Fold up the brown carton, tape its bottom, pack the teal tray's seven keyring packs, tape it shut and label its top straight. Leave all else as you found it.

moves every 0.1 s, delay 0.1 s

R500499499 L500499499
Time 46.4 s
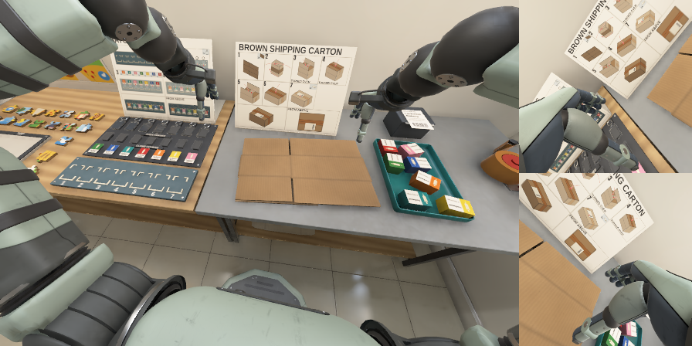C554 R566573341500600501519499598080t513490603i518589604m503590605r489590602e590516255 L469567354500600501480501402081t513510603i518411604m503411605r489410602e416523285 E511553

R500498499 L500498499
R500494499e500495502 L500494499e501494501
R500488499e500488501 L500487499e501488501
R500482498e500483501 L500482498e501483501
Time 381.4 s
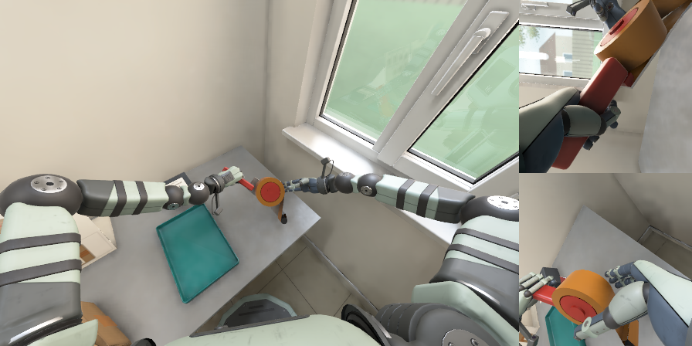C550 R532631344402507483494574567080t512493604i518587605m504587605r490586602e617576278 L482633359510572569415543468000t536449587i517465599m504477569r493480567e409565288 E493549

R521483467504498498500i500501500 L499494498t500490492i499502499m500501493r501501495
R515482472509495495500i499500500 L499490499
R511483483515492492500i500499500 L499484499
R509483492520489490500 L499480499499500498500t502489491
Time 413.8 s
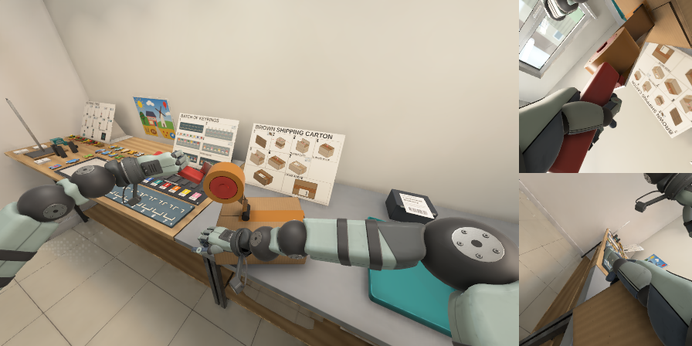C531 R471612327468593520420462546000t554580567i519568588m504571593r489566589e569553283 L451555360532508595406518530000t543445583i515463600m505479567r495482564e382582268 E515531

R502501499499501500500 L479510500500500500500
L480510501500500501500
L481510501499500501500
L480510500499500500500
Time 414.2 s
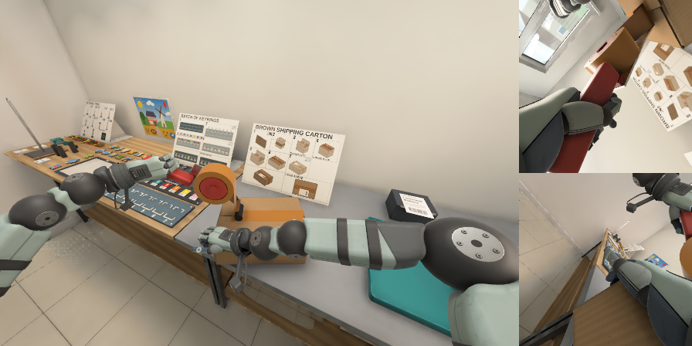C531 R471612327468593519420463546000t554580567i519568588m504571593r489566589e569553283 L443557360532506595408524530000t543445583i515463600m505479567r495482564e381588264 E515531

L480510500500500500500
Rr500495498 L480510500500500501500
L480510500500500501500
L480509500500500500500
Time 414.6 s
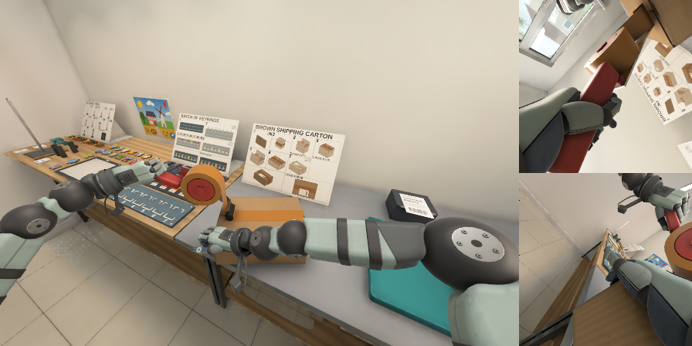C531 R471612327468593519420463546000t554580567i519568588m504571593r489566589e569553283 L433560360532504595409530529000t543445583i515463600m505479567r495482564e381593261 E515531

L481507501500500498500
L482504501500501496500
L484500500500500492500
L486498499500500489500e501508496
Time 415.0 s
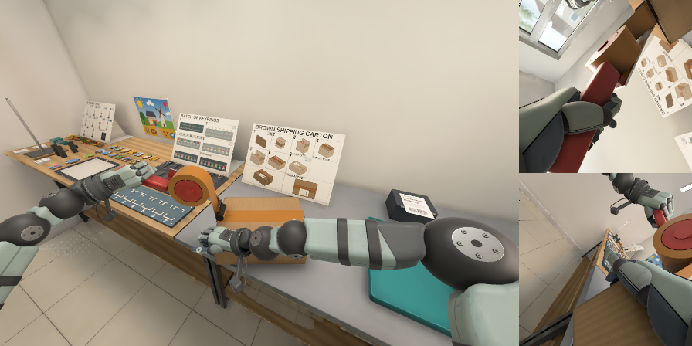C531 R471612327468593519420463546000t554580567i519568588m504571593r489565588e569553283 L424563361532501595413539529000t544445583i516463600m505479567r495482565e381597259 E515531

L485501499500500490500t494491493e501507496
Rr500498500 L484506499500500493500t492490494e501507496
L484508499500500493500t490490495e501506496
Rr499499501 L485509498500500493500t490490495i500502500e500503495
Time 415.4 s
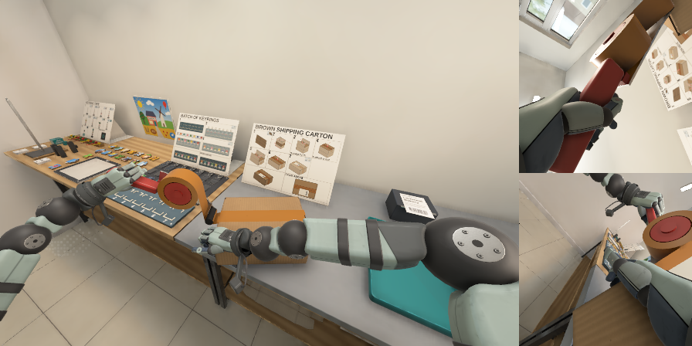C531 R471612326468593519420463547000t554580567i519568588m504571593r489564588e569553283 L417564361532497595419550529000t544446584i516465599m504478568r495481565e382600257 E515531

L491505498500500495500
Rr500499500
L501498499500500498500
Rr501500500
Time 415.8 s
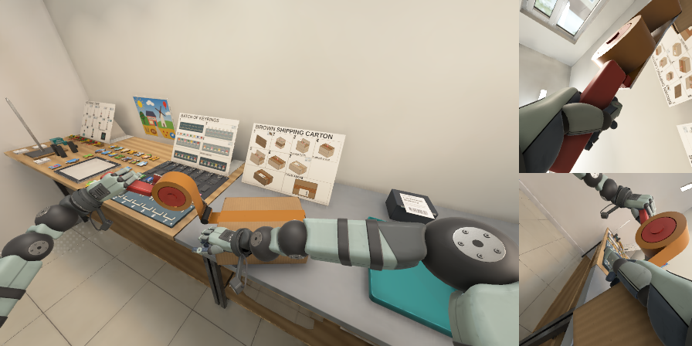C531 R471613326468593519420463547000t554580567i519568588m504571593r488564589e569553283 L413568361532495594422555530000t540447586i516465600m504478568r495481565e382601255 E515531

hold
L501497498499500498500
Rr499500500
R499489499
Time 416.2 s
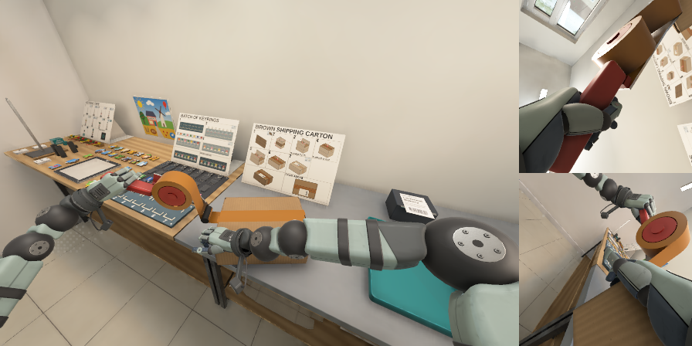C531 R471613326468593519420463547000t554580567i519568588m504571593r489565589e569553283 L413567361532495594422555530000t540447586i516465600m504478568r495481565e382601255 E515531

R496470500500499501500
R504462501
R522472501500499500500r500501500
R538484501500499500500
